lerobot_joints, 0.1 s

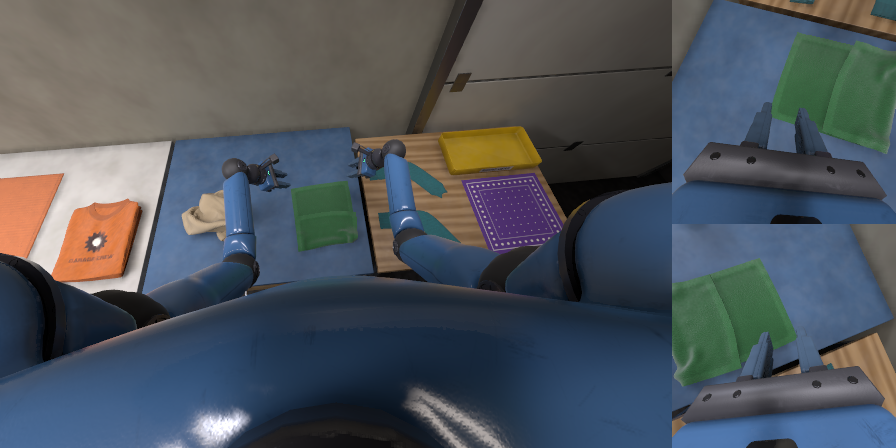R joints 3 20 75 33 -78 93, 628 -127 984, 32 52 -79, 95 -21 24, 34. L joints 5 17 80 34 -80 93, 609 144 983, 32 -52 -79, -95 -23 -23, 35. Torso joints 834. Base. Head -6 67. Camera 88 -6 1735, 38 -4 -92, -11 -99 0
{"right_j1.pos": 3.2, "right_j2.pos": 19.9, "right_j3.pos": 75.4, "right_j4.pos": 33.3, "right_j5.pos": -77.8, "right_j6.pos": 93.1, "right_grip.pos": 37, "left_j1.pos": 5.4, "left_j2.pos": 16.8, "left_j3.pos": 79.6, "left_j4.pos": 33.7, "left_j5.pos": -79.8, "left_j6.pos": 92.8, "left_grip.pos": 37, "t1.pos": 833.5, "forward.pos": 0.0, "left.pos": 0.0, "turn_left.pos": 0.0, "pan.pos": -6.1, "tilt.pos": 67.2}

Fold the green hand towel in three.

{"right_j1.pos": 4.2, "right_j2.pos": 21.6, "right_j3.pos": 71.4, "right_j4.pos": 36.8, "right_j5.pos": -75.8, "right_j6.pos": 98.5, "right_grip.pos": 37, "left_j1.pos": 6.4, "left_j2.pos": 18.1, "left_j3.pos": 76.3, "left_j4.pos": 36.9, "left_j5.pos": -78.1, "left_j6.pos": 98.4, "left_grip.pos": 37, "t1.pos": 833.5, "forward.pos": 0.1, "left.pos": 0.0, "turn_left.pos": 0.0, "pan.pos": -6.1, "tilt.pos": 67.2}
